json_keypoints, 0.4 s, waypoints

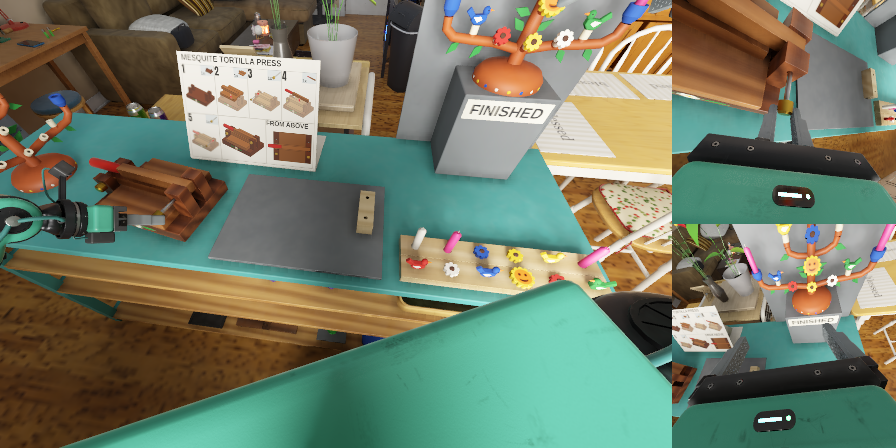R 413 -463 476, 83 -21 -51, -28 -96 -5, 110. L 586 259 101, 35 -63 -69, -52 -75 41, 21. Base. Camera 125 -22 559, 58 -18 -80, -29 -96 0
{"right": {"points": [312.9, -437.2, 538.0, 430.8, -400.5, 479.7, 394.6, -525.2, 473.1]}, "left": {"points": [543.1, 334.6, 184.4, 574.9, 243.9, 109.7, 596.1, 274.2, 92.9]}, "base": [0.0, 0.0, 0.000]}

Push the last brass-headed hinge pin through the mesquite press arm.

{"right": {"points": [312.5, -437.7, 537.9, 430.4, -401.0, 479.7, 394.2, -525.7, 473.1]}, "left": {"points": [570.2, 315.9, 183.9, 608.0, 232.6, 105.5, 618.4, 247.6, 97.2]}, "base": [0.0, -0.5, 0.000]}
